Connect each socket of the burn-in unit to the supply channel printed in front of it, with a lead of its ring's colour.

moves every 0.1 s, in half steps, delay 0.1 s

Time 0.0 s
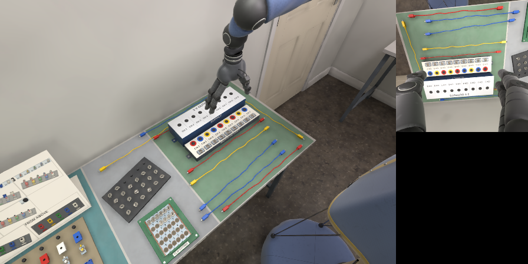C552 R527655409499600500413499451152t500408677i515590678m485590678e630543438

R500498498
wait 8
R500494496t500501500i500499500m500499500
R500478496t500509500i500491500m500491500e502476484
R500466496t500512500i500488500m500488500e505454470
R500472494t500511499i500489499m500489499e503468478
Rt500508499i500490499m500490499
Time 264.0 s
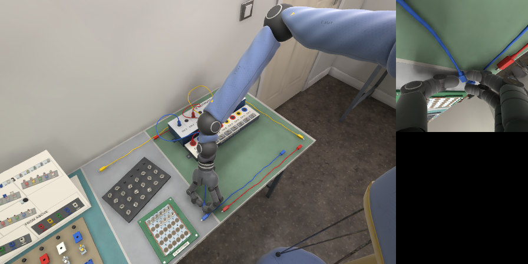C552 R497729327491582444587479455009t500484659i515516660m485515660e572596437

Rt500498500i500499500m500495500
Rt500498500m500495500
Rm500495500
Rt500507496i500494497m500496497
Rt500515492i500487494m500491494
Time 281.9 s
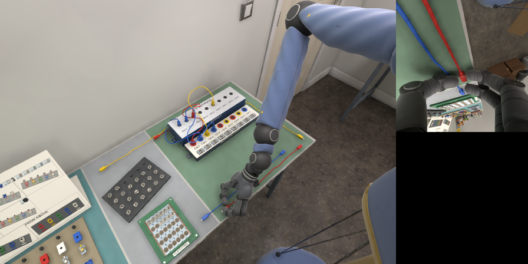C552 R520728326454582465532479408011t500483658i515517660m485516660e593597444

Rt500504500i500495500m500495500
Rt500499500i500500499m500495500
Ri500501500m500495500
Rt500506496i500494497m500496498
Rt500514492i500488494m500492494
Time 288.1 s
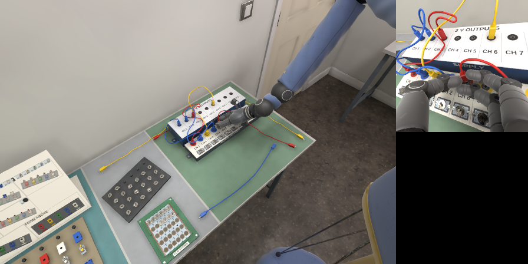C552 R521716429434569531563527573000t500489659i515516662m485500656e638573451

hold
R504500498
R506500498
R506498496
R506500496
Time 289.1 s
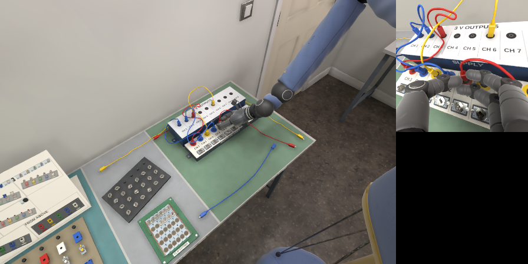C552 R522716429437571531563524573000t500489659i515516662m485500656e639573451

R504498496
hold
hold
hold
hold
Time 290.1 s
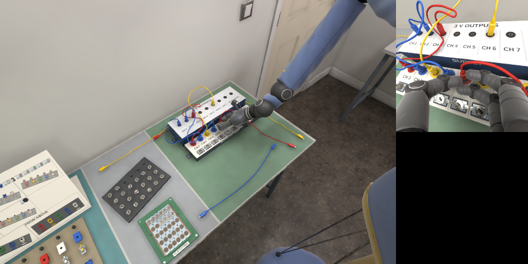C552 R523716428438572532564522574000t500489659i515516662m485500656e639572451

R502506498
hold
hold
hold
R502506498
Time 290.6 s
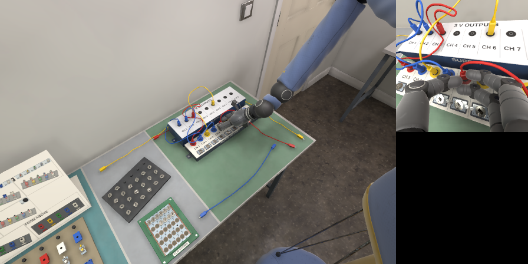C552 R523717428438572532564522574000t500489659i515516662m485500656e638573451

R502508498
R502510498
R502512498500500498500
R500508498496500492500
R500502498494500486500
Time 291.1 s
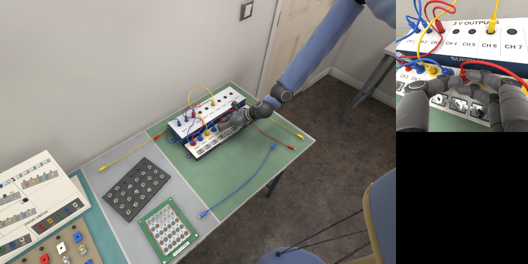C552 R523718428439572532564522574000t500489659i515516662m485500656e637574451

R500502496492500484500
R502502496492500484500
R502500498494500490500
hold
R502498498500500498500
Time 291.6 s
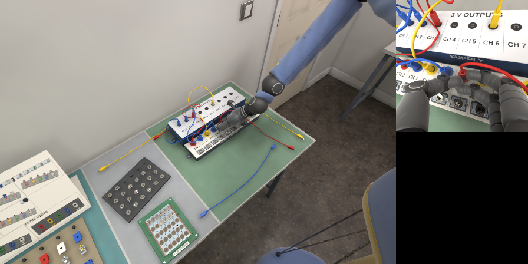C552 R523719428448581527567519572000t500489659i515516662m485500656e637572451

hold
hold
Rt500516489i500481490m500494496
Rt500506497i500493498m500498499
R502498498t500499500i500501500m500501500
Rt500498500i500502500m500502500
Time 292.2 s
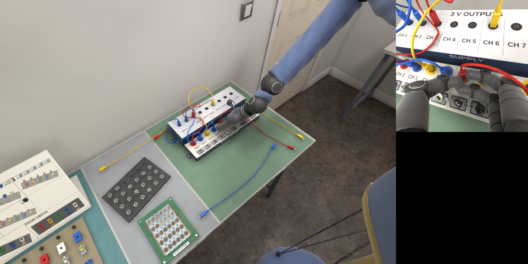C552 R523719428448581527567518572000t500489659i515516663m485500656e637571451

Rt500496500i500504500m500504500
Rt500495500i500505500m500504500
Rt500493500i500506499m500514502
Rt500495499i500501498m500514503
Ri500498498m500515503
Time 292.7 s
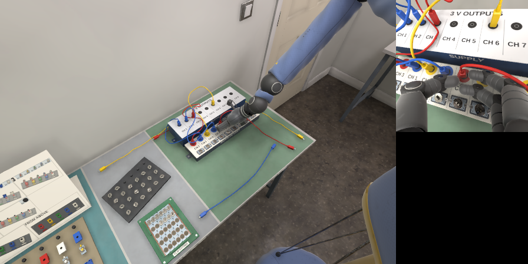C552 R523719428448581527567518572011t500482659i515522662m485508657e637571451

Rm500512503
Rm500510503
Ri500498499m500509503
R502498500498502500500m500508504
R500494502488512494500
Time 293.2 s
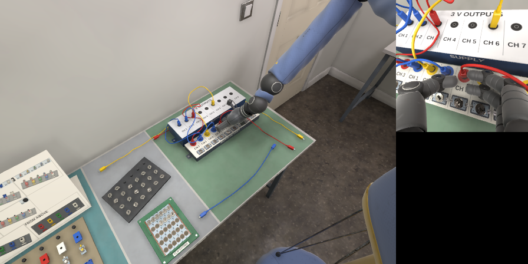C552 R523719428449581527567518572016t500480658i515519660m485518658e637571451

R496488502480522489500m500506504
R494486504476526485500m500504504
R494484504473526483500m500498500
R496482504471528483500m500495498
R496480504473530483500m500494497
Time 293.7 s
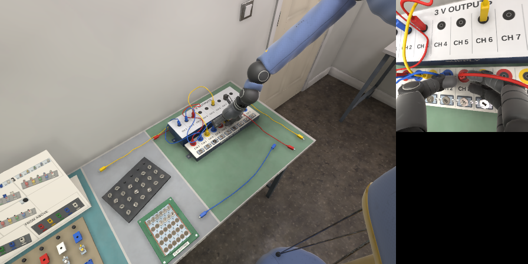C552 R522717429463591518582523552018t500480658i515518660m485523662e635570452

R494480506473528483500
R492482506473528483500
R492482506473528483500m500499500
R492484506473526483500
R496488504484518488500t500499501
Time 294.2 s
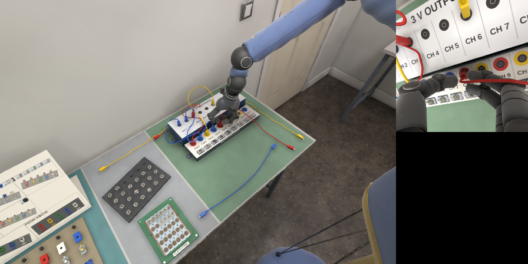C552 R521713430480598501595519523015t500481658i515518660m485519660e629570452

hold
hold
hold
hold
R496496498t500505499i500496500m500496500
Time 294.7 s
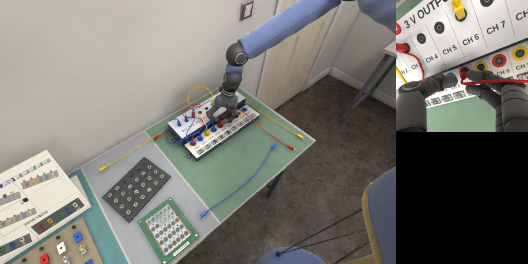C552 R521712430483599497597517517016t500480659i515518660m485518660e627570452

R494496498498500500500i500495500m500495500
R496496496
Rt500503500i500495500m500495500
R502498498t500503500i500495500m500495500
R502498498t500503500i500495500m500495500
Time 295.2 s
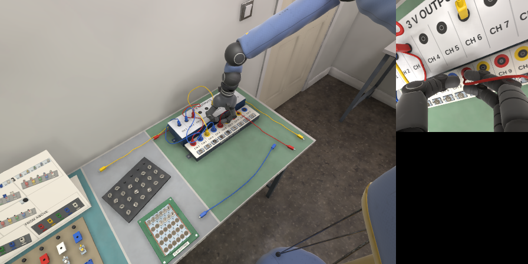C552 R520712430483599496597517517005t500485658i515513660m485513660e626571452

Rt500504500i500495500m500495500
Rt500504500i500495500m500495500
R502498498t500504500i500495500m500495500
Rt500504500i500495500m500495500
R502500498t500504500
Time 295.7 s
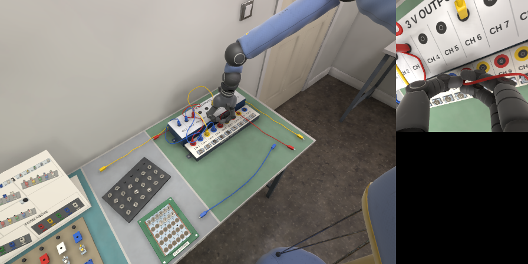C552 R520713430483599496597517517000t500491659i515506660m485505660e626571452

Rt500504500
R502504498t500502499i500499499m500499499
R502508498t500507495i500493496m500493496
R502512498t500515489i500486491m500486491
R502514498t500520485i500482489m500482488
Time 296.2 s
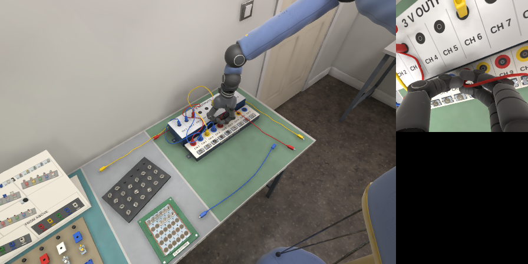C552 R520714430483599496597517517000t500493658i515504660m485504660e625571452

R504518498t500518487
R504522498t500517489
R504522498i500486491m500486491
R506524498
R508524498
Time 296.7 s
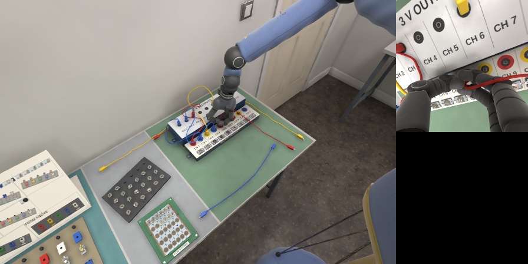C552 R519716430483599497597517517000t500494655i515500657m485500657e624572452

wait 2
R506516498t500514492i500490494m500490494
R504508498t500503498i500502499m500502499
R502502498t500489503i500515502m500515502
R502494498t500484504i500516502m500520503
R502492496t500485505i500517503
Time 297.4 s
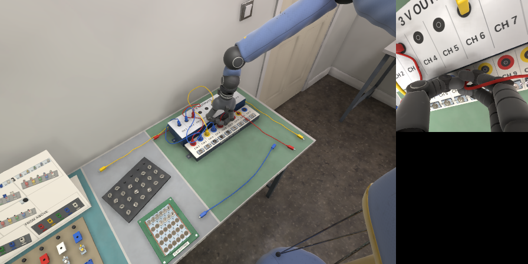C552 R519716430484599497597517517000t500492654i515503656m485503656e623573452

R504492496t500491502i500515503m500518504
R510490498i500513504m500516505
R514486500t500499500i500511504m500516505
R516482500i500510503m500515504
R512482500502498502500i500503501m500507502
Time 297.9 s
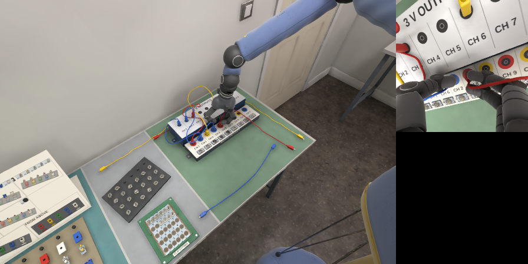C552 R519714430484599497597517517022t500477658i515522660m485522660e625572452

R508490496512488508500i500497499m500496499
R506498494522478513500i500495499m500492499
R506500492526474515500
R508500494526472515500m500496499
R510500494527472517500
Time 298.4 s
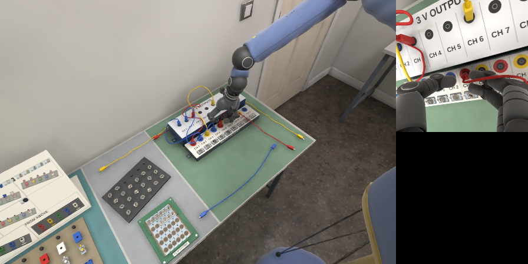C552 R521713430475597507592521533023t500477659i515522660m485523661e631570452

R510500494527474517500i500499500
R510502494527474517500
R508502494527472517500t500501500
R508502492529472517500
R512496492527474517500
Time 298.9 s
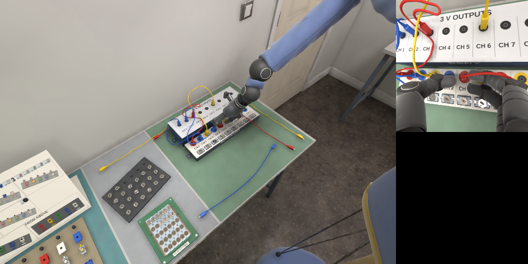C552 R522713429458588522577522561022t500477659i515521660m485521660e638569451

R520476489516484512500
R532456487504494502500
R549454481490500488500
R563462478481502477500
R575474478475504467500
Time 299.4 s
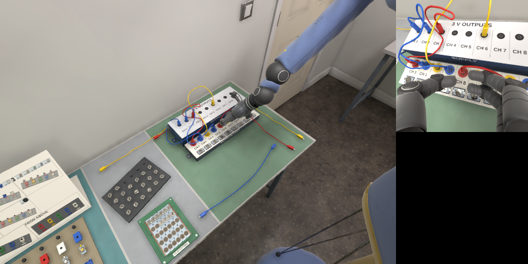C552 R530707426452584524568518571021t500478659i515521660m485521660e648564450

R583484480471506457500e516490498
R591490481469508451500e500502500
R603494479464510445500
R607498477466510443500
R605502475468508443500
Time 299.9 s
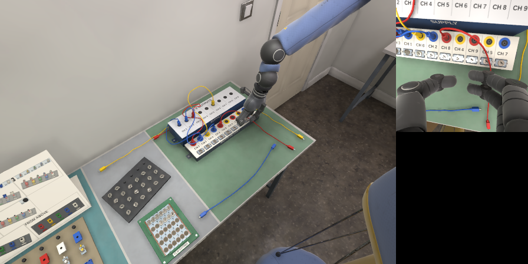C552 R554703420487599501577510563021t500478659i515521660m485521660e653561450

R601508475470508443500
R599514473470508443500
R595524469472508445500
R589538465479506453500
R575550462485504466500
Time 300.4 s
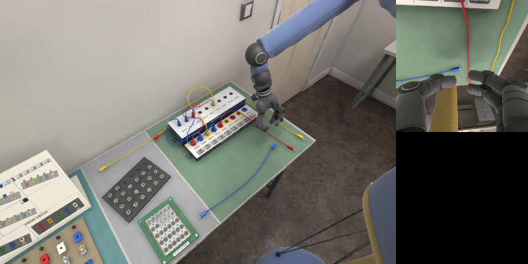C552 R582707413534590473581487558021t500478659i515521660m485521660e640567451

R557554464493502482500
R539546469
R527536475
R518522485
R506508494
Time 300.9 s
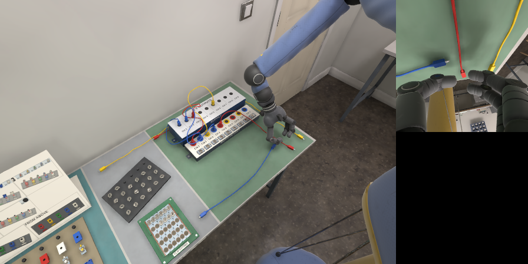C552 R597720404547581466579478558021t500478659i515521660m485521660e631574452

hold
hold
hold
R508504496500504502500
R514510494500506502500
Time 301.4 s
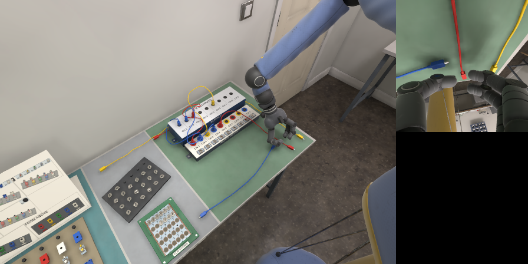C552 R597722404547582466579479557021t500478659i515521660m485521660e631574452

R518512491500508500500
R516510490502508500500
R514508490502506500500
R510506490500504500500
hold
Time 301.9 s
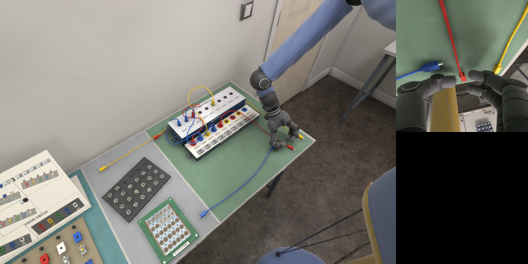C552 R601726402545582464583478552021t500478659i515521660m485521660e633574451

hold
hold
R504498496
R506500494500500502500
R508502492
R508504492
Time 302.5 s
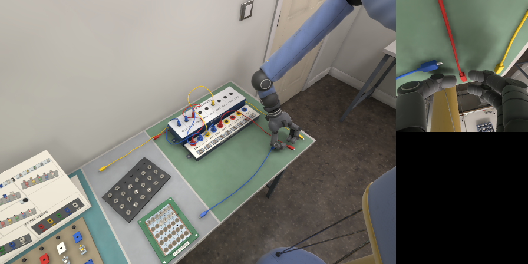C552 R602726401544582463583479552021t500478659i515521660m485521660e634574451

R506504492
R506502492
R506502492
R508502492
R508502490
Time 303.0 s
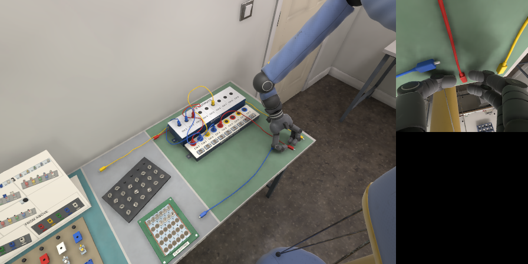C552 R603728399544582463583479552021t500478659i515521660m485521660e634575451

R508502492
R506504492
R506504492e492502500
R506502492e494502500
R500496500t500499500e498502500
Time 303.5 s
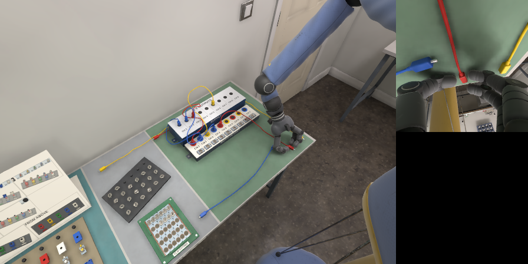C552 R605729397544582463583479552020t500478658i515521660m485521660e633575451

Re500502500
hold
R502498496
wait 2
R502496496t500501500i500499500m500499500
R504496496t500505498i500496498m500496498
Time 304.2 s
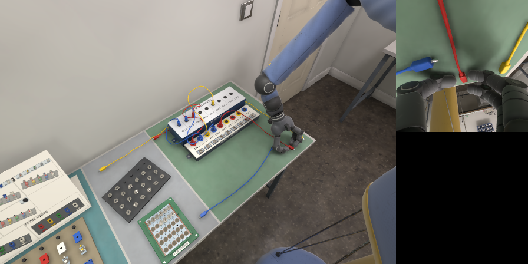C552 R605729398544582463583479552021t500477659i515521660m485521660e634575451

Rt500509496i500492497m500492497
Rt500512494i500490496m500490496
R502496498t500499501i500500501m500500501
Rt500495503i500504502
Rt500493504i500504502m500505503
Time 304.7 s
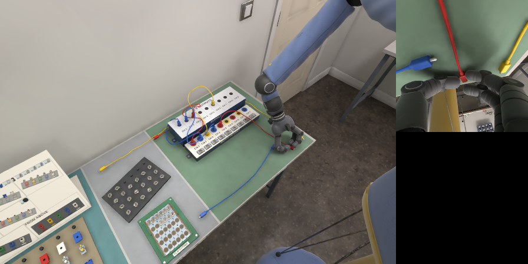C552 R605729397544582463583479552007t500485656i515515658m485513657e634575451

Rt500498502i500501501m500501501
Rt500506501i500496501m500496501
Ri500495500
Ri500495500m500495500
Rt500504500i500494500m500495500
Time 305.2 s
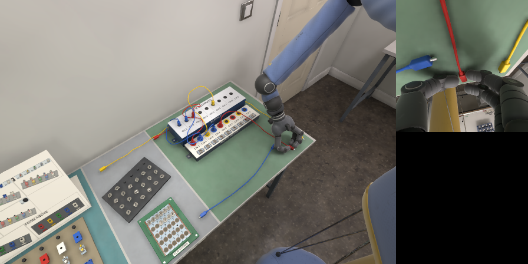C552 R605729397544582463583479552008t500485659i515516660m485515660e634575451

Rt500499500i500500499m500495500
Rt500499499i500500499m500495500
Rt500505496i500495497m500497498
Rt500513492i500488495m500492495
Rt500515490i500486493m500491493
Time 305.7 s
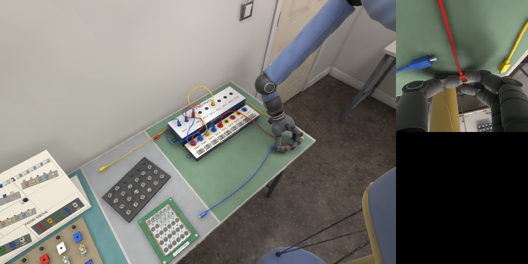C552 R605729397544582463583479552003t500486659i515515660m485508660e634575451

Rt500511494i500488495m500495497
Rt500509495i500488495m500500501
Rm500501501
Rt500509494
hold
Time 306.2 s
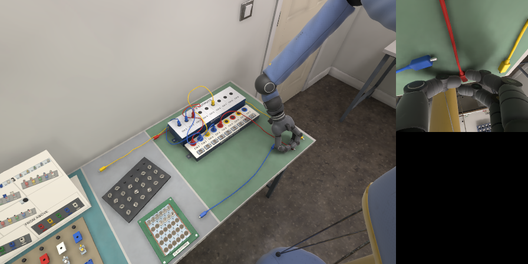C552 R605729397544582463583479552000t500487659i515515661m485503656e634575451

hold
R502482498t500510494i500487494m500499500
R502456498
R500428498
R500404498
R492388504504500504500t500512493i500485493m500498499
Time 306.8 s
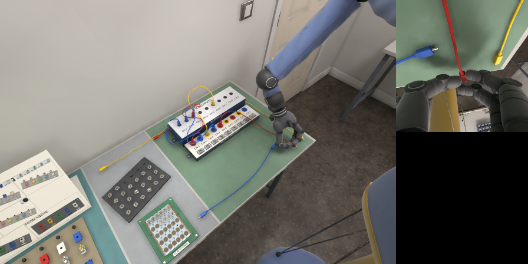C552 R605720398543582463583479552000t500488659i515516661m485502656e639570451

R486380512510500510500t500514491i500483491m500496498
R473382525519502519500t500516489i500481490m500495497
R457394541527502529500t500517487i500479488m500494496
R442414556533502537500t500519486i500478487m500493495
R428434568535502541500t500520485i500477486m500493495
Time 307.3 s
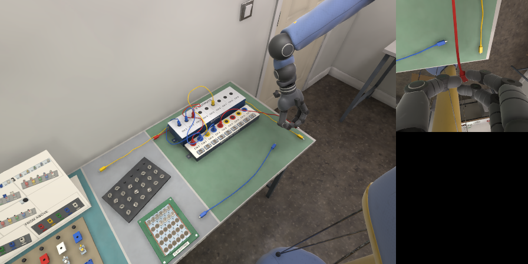C552 R598690404530592476586485548000t500488659i515516662m485501656e662554447

R422454576535502541500t500521485i500476486m500492495e563474474
R416468580535502541500e551484478
R414476583535504541500e543490481
R416484582535504541500e538498483
R416492582535502541500
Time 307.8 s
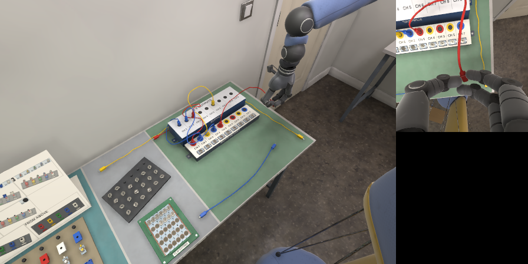C552 R576678426493600507590503544000t500489660i515516662m485500656e678548441

R414498585535502543500
R420506578533502541500
R432512568529502537500i500474485m500492494e510508496
R438518562527502535500e498516502
R442532558525502533500e480524511
